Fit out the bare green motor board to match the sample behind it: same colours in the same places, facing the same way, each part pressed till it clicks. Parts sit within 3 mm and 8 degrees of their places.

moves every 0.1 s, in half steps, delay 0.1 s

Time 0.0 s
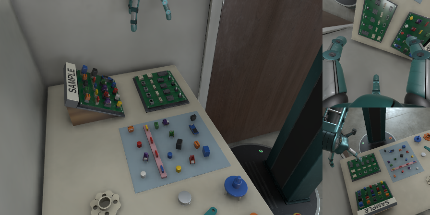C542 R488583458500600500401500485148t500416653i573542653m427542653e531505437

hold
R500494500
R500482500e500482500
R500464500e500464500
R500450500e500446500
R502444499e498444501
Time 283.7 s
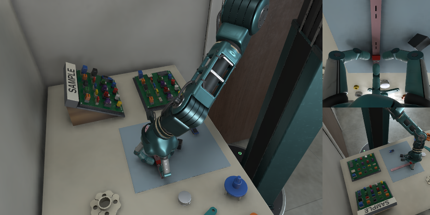C542 R502651353500600500598500478031t500475637i521512637m481511636e551554392

hold
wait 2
R500494500m498501501
R500488500t500498500i502501500m496502501
R500476500t500497500i503502500m496502500
R500464500t500498500i502501500m498501500
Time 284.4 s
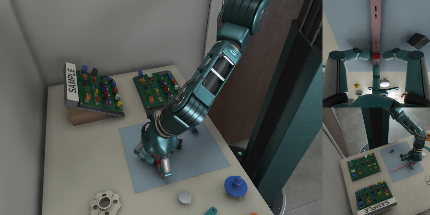C542 R502648353500600500598500478036t500473637i523513637m477513637e553555393

R504452491t500495500i504502500m496502500
R504448484t500498500i502501500m499501500
R504456486t500495501i505503501m495503501
R501468495m497502501
hold
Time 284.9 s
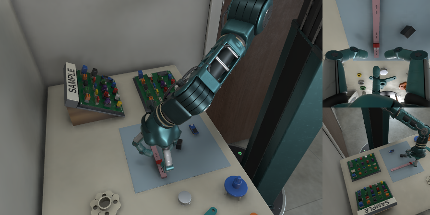C542 R502637351500600500598500478047t500468638i528516637m472516637e556557397

R500494500
hold
R500500500
hold
Rt500494506i505503506m494503506
Rt500480513i519511514m481511514
Rt500461515i531518515m469518515
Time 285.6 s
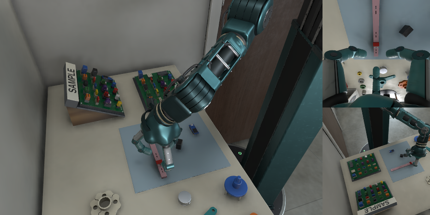C542 R502637351500600500598500478057t500464642i532518641m468518641e557557397

Rt500459508i536521508m464521508
Rt500473502i523513502m476514502
Rt500485498i514508498m486508498
hold
Ri503502499m497502499
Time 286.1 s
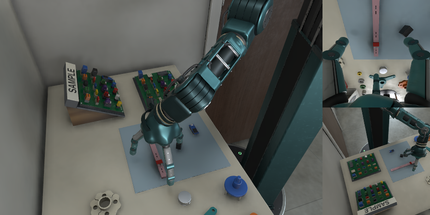C542 R502637351500600500598500478147t500417653i571541653m429541653e557557397

hold
hold
Rt500506500i497498500m503498500
Rt500511500i492495500m508495500
Rt500512500i489494500m511494500
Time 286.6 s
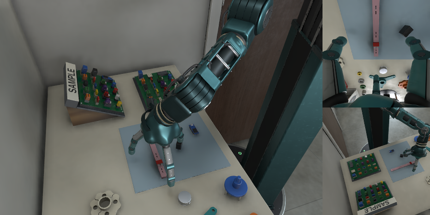C542 R502637351500600500598500478142t500421653i569540653m431540653e557557397

Rt500510500i490494500m510494500
Rt500507500i490494500m510494500
Rt500505500i490494500m510494500
Rt500505500i490494500m510494500
Rt500506500i490494500m510494500
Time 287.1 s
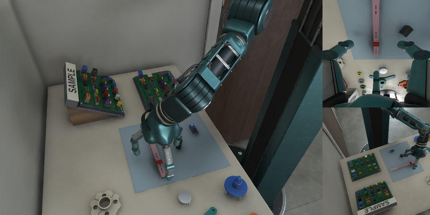C542 R502637351500600500598500478106t500435653i551530652m448530652e557557397

Rt500507500i490494500m510494500
Rt500508500i490494500m510494500
Rt500509500i490494500m510494500
Rt500509500i490494500m510494500
Rt500509500i490494500m510494500
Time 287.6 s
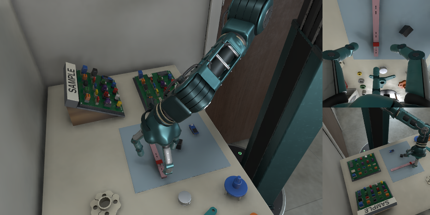C542 R502637351500600500598500478077t500447653i538522653m462522653e557557397

Rt500510500i490494500m510494500
Rt500512500i489494500m511494500
Rt500512500i489494500m511494500
Rt500512500i491495500m509495500
Rt500512500i495497500m505497500
